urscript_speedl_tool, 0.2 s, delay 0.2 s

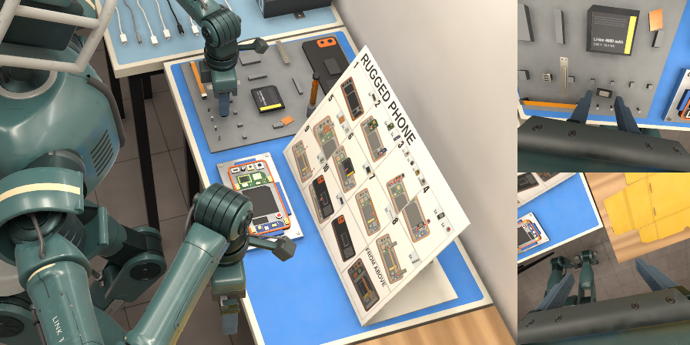R -24 1106 624, 0 100 0, 14 0 -99, 110. L -44 1322 1201, 0 100 0, 17 0 -99, 40. Base. Camera 1360, 2 79 61, 100 -2 0

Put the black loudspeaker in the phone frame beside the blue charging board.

speedl(in_tool([0.000, 0.000, 0.000, 0.00, 0.00, 0.00]), a=5) # right
rq_move(0) # right
speedl(in_tool([0.000, -0.001, 0.043, 0.00, 0.00, -0.02]), a=5) # left
rq_move(168) # left
set_base([0.000, 0.000, 0.00])
